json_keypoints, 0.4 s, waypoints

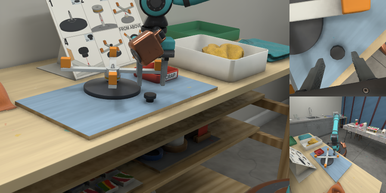R 578 67 72, 0 0 -100, -95 -30 0, 54. Camera 456 1260 466, 11 -93 -34, -99 -13 5
{"arm": {"points": [578.6, 66.8, 192.0, 613.7, 78.2, 72.0, 543.1, 56.3, 72.0]}}

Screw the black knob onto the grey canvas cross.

{"arm": {"points": [578.6, 67.1, 152.7, 613.5, 78.5, 32.7, 543.3, 56.7, 32.7]}}
